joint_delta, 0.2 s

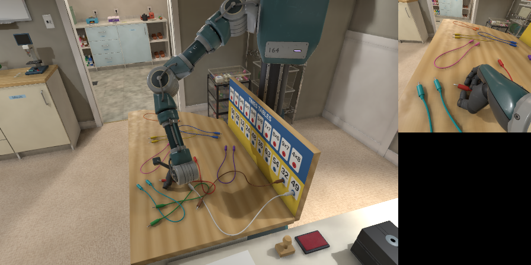R joints 46 42 -99 69 65 -90 -138, 344 -385 -3, 8 -50 -86, -99 -15 0, 7, tips 18 31 106, 18 63 108, 6 44 75, -10 40 66, -21 39 60. Torso joints 859. Base. Camera 963 -47 689, -80 -24 -55, -26 96 -4

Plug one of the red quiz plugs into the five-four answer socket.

R498498500494500504497496t499502500i500495500m500500500r500500501l500501500 B500500500
